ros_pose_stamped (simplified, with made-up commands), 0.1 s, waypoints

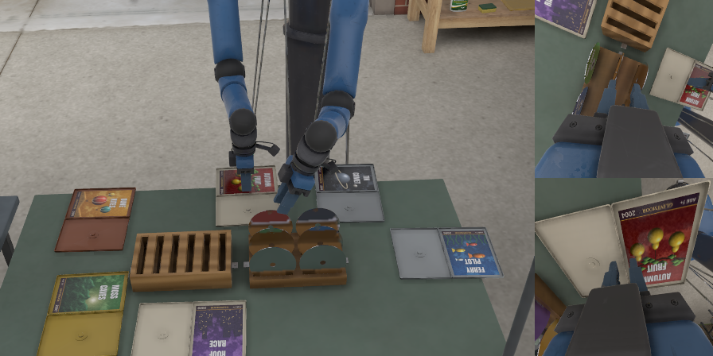R 432 48 44, 0 0 -100, -86 -51 0, 22. L 622 264 195, 23 -35 -91, -77 -64 6, 28. Base. Camera 1757 843 1303, -68 -37 -63, -46 89 -2
right_pose: {position: {x: 0.4324, y: 0.0479, z: 0.0443}, orientation: {x: -0.868, y: 0.497, z: -0.001, w: 0.000}}
right_gripper: {position: 0.0217}
left_pose: {position: {x: 0.6220, y: 0.2642, z: 0.1950}, orientation: {x: 0.886, y: -0.410, z: 0.182, w: 0.116}}
left_gripper: {position: 0.0285}
base: {forward: 0.0000, left: 0.0000, turn_left: 0.000}

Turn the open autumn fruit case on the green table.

right_pose: {position: {x: 0.4329, y: 0.0509, z: 0.0161}, orientation: {x: -0.868, y: 0.496, z: 0.000, w: 0.003}}
left_pose: {position: {x: 0.6212, y: 0.2639, z: 0.1944}, orientation: {x: 0.888, y: -0.407, z: 0.181, w: 0.116}}
base: {forward: 0.0001, left: 0.0000, turn_left: 0.000}
